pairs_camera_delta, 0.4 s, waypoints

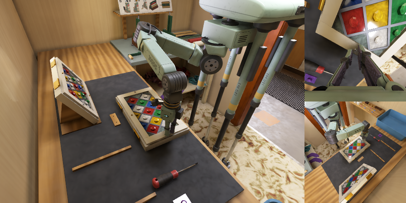R 71 127 742, -2 79 61, 50 -52 69, 15. Base. Camera 622, 3 -79 -61

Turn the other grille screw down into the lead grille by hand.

position x=+0 y=-3 z=+5 rotation rx=+1.4 ry=-41.8 rz=-32.5 | base forward=+0 left=+0 turn_left=+0.0
